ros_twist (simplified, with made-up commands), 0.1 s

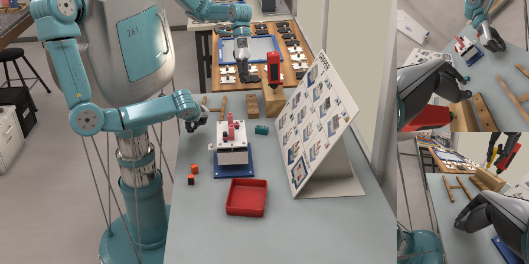R 243 46 836, -42 13 -90, 29 96 0, 2, tips 15 33 125, 16 58 126, 7 43 69. L 332 248 954, 0 0 -100, -57 82 0, 9, tips 15 -30 124, 16 -64 126, 6 -44 74. Base. Camera 1004 -1034 1599, -49 71 -51, 85 52 -9

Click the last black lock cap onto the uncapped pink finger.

right_twist: {linear: {x: 0.001, y: 0.001, z: -0.010}, angular: {x: 0.17, y: 0.50, z: -0.46}}
right_gripper: {position: 0.000}
right_thumb: {thumb_x: 0.000, thumb_y: 0.000, thumb_z: 0.000}
right_index: {index_x: 0.000, index_y: 0.000, index_z: 0.000}
right_middle: {middle_x: 0.000, middle_y: 0.000, middle_z: 0.000}
left_twist: {linear: {x: 0.000, y: 0.000, z: 0.000}, angular: {x: 0.00, y: 0.00, z: 0.00}}
left_gripper: {position: 0.009}
left_thumb: {thumb_x: 0.000, thumb_y: 0.000, thumb_z: 0.000}
left_index: {index_x: 0.000, index_y: 0.000, index_z: 0.000}
left_middle: {middle_x: 0.000, middle_y: 0.000, middle_z: 0.000}
cmd_vel: {linear: {x: 0.000, y: 0.000}, angular: {z: 0.00}}
